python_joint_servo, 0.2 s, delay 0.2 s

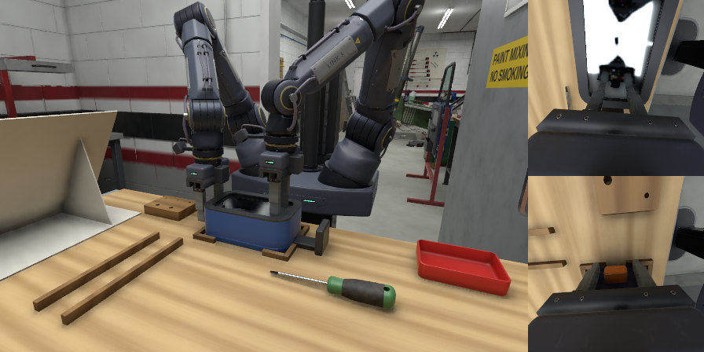R joints -13 37 4 108 -31 46 129, 428 -112 919, 0 0 -100, -100 -1 0, 60. L joints -18 35 7 104 -28 53 -46, 427 62 962, 0 0 -100, -100 0 0, 40. Torso joints 540. Base. Camera 982 273 1198, -88 -39 -28, -41 91 1
right.servo_j([-0.223, 0.638, 0.062, 1.886, -0.540, 0.798, 2.256])
right.gripper.move(0.060)
left.servo_j([-0.321, 0.618, 0.126, 1.813, -0.495, 0.923, -0.801])
left.gripper.move(0.040)
torso.move(0.540)
base.move(0.000, 0.000, 0.000)

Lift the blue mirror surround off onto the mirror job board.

right.servo_j([-0.217, 0.639, 0.063, 1.884, -0.536, 0.794, 2.249])
right.gripper.move(0.020)
left.servo_j([-0.316, 0.632, 0.120, 1.820, -0.503, 0.901, -0.798])
torso.move(0.539)
